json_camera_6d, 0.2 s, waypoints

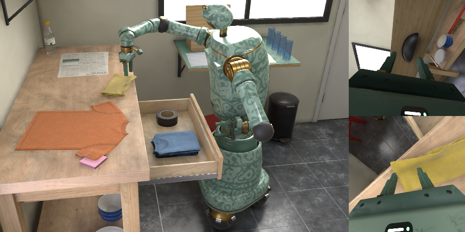R -257 -248 2057, -1 87 49, -30 46 -83, 54. L 216 69 1847, -99 7 -15, -1 88 48, 55. Base. Camera 1737, 1 -87 -49
{"right": {"position": [-0.257, -0.248, 2.057], "rotation": [0.953, 0.153, -0.262, -0.303, 0.464, -0.832], "gripper": 0.054}, "left": {"position": [0.216, 0.069, 1.847], "rotation": [-0.161, -0.477, 0.864, -0.010, 0.876, 0.482], "gripper": 0.055}, "base": [0.000, 0.000, 0.000]}

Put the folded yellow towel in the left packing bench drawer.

{"right": {"position": [-0.275, -0.242, 2.060], "rotation": [0.975, 0.116, -0.191, -0.224, 0.475, -0.851], "gripper": 0.054}, "left": {"position": [0.216, 0.069, 1.847], "rotation": [-0.168, -0.470, 0.866, -0.007, 0.879, 0.476], "gripper": 0.055}, "base": [0.000, 0.000, 0.000]}
